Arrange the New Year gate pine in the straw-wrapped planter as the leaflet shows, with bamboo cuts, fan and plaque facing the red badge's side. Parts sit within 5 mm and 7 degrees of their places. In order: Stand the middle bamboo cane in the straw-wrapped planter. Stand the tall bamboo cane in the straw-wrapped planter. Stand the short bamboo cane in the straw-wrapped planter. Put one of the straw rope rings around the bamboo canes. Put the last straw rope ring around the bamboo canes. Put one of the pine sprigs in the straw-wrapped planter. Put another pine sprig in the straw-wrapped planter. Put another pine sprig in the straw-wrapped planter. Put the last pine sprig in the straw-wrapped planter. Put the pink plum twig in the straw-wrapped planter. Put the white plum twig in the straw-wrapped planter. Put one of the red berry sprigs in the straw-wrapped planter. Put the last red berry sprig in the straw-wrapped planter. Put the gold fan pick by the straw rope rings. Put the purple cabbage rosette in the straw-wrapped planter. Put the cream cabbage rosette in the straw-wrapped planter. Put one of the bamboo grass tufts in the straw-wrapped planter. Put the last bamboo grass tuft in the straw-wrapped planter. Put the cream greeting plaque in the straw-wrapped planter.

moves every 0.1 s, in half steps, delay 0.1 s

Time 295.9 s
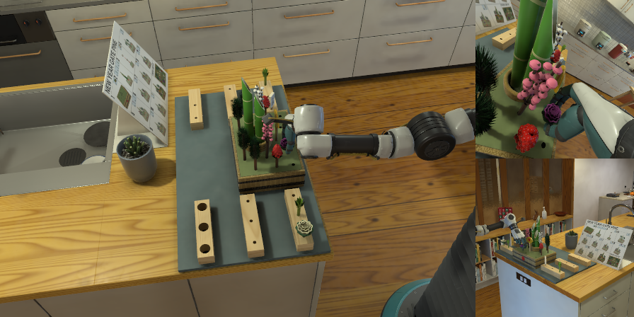C548 R524733475487599500501500600040t516518624i524574626m506573625r490542559l478541553e610695441

Rt500493500i500507500m500508500r500499503l500500502
Rt500496500i500505500m500506500r500498503
Rr501498504l501498503
Rr500499503l501498503
Rr500500502
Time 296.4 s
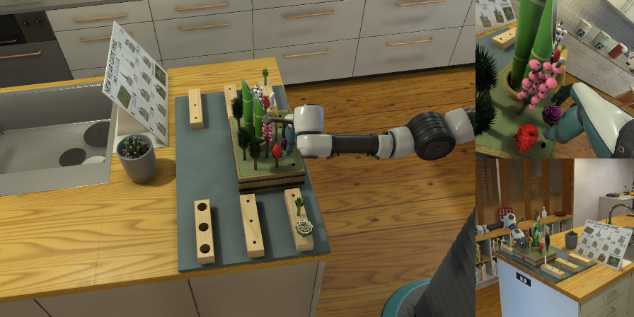C548 R524733475487599500501500600054t516512624i524582626m506581625r490540562l478540556e610695441

Rr500500502l500500502
Rt499500500l500500502
Rr500500502
Rr500501501
R508484497t500498500i500502500m500502500
R520460497
R525446497500496500500m500502500
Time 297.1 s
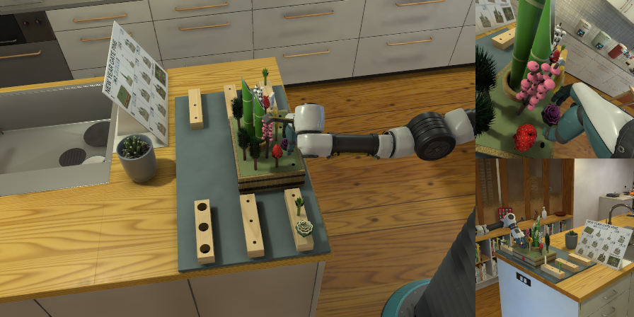C548 R524731475487599500501500600056t515511624i524582626m506582625r490540566l478539559e610695441

R524452495500490500500
R517464490500480500500
R514472482500470500500
R512474476500464500500
R513476471500462500500
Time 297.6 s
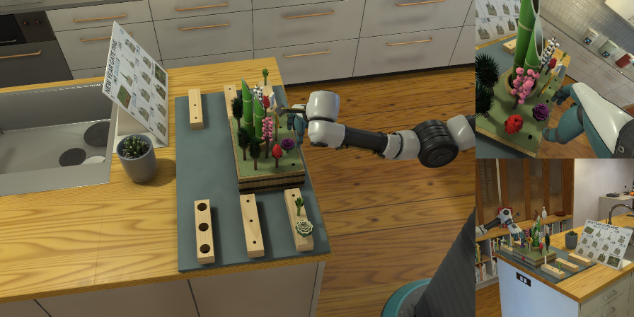C548 R529722473487599498485500599058t515510624i524583626m506583625r490540566l478539559e613702440

R511478467500460500500
R510480463500460500500
R508482460500460500500
R508484457500460500500
R506486454500460500500
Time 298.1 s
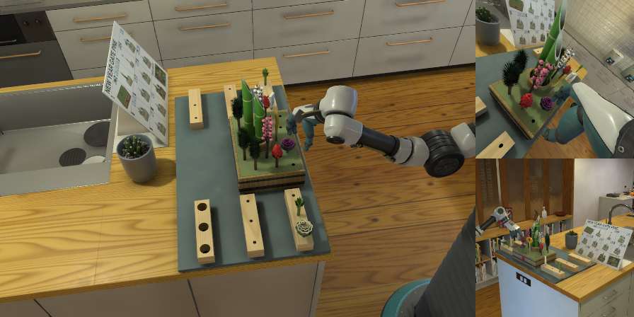C548 R531718464488599493452500588059t515510624i524583626m506583625r490540566l478539559e618708437

R507488452500462500500
R505490449500462500500
R505492449501460502500
R504494448500460500500
R502496446498462501500
